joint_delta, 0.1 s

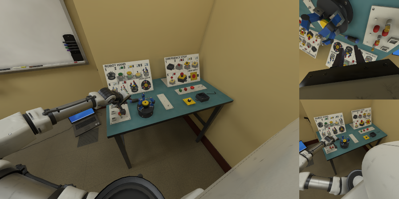R joints -58 108 96 120 -84 -33 -80, 771 -127 1001, 50 -51 -70, 2 82 -57, 30. Torso joints 651. Base. Head -26 41. Camera 246 -37 1451, 68 -33 -65, -44 -90 0

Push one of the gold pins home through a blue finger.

R511505514491562494717500 E501500
